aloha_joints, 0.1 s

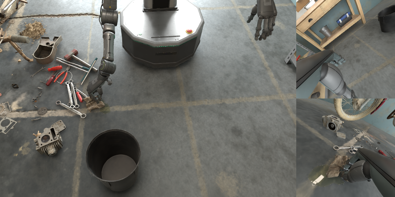R joints 3 10 70 -27 -59 95, 506 -458 19, 18 7 -98, 21 -98 -3, 0, tips 22 50 149, 31 61 150, 7 55 148, -12 52 67, -26 50 60. L joints 2 60 143 45 -89 44, 447 408 473, 0 0 -100, -100 0 0, 114, tips 18 13 147, 25 -124 148, 5 -125 149, -15 -125 145, -33 -123 122. Torso joints 257. Camera 1343 -205 1208, -57 5 -82, 8 100 0
[0.043, 1.042, 2.488, 0.785, -1.560, 0.765, 1.00, 0.018, 0.013, 0.147, 0.025, -0.124, 0.148, 0.005, -0.125, 0.149, -0.015, -0.125, 0.145, -0.033, -0.123, 0.122, 0.047, 0.183, 1.224, -0.463, -1.024, 1.652, 0.00, 0.022, 0.050, 0.149, 0.031, 0.061, 0.150, 0.007, 0.055, 0.148, -0.012, 0.052, 0.067, -0.026, 0.050, 0.060, 0.257]

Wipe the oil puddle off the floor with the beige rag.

[0.046, 1.040, 2.488, 0.785, -1.564, 0.764, 1.00, 0.018, 0.013, 0.147, 0.025, -0.124, 0.148, 0.005, -0.125, 0.149, -0.015, -0.125, 0.145, -0.033, -0.123, 0.122, 0.169, 0.164, 1.074, -0.490, -1.008, 1.690, 0.00, 0.024, 0.090, 0.128, 0.022, 0.038, 0.140, 0.005, 0.040, 0.139, -0.012, 0.052, 0.067, -0.026, 0.050, 0.060, 0.257]
